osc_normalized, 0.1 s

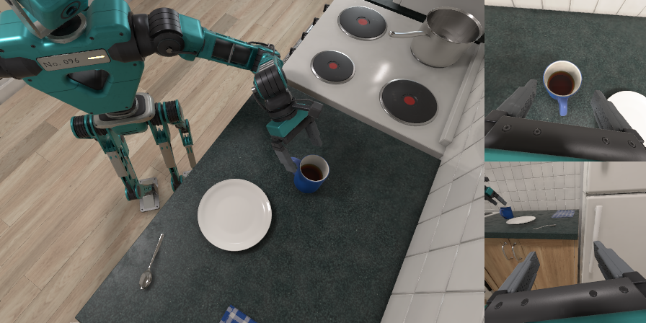R 411 -323 104, 59 80 -12, 81 -58 13, 94. L 397 509 128, 54 36 -76, 55 -84 0, 94. Camera 691 279 775, -42 10 -90, 21 98 1

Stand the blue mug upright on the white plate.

[0.000, 0.000, 0.000, 0.000, 0.000, 0.000, -1.00, 0.032, 0.036, -0.058, 0.000, 0.000, 0.000, -1.00]
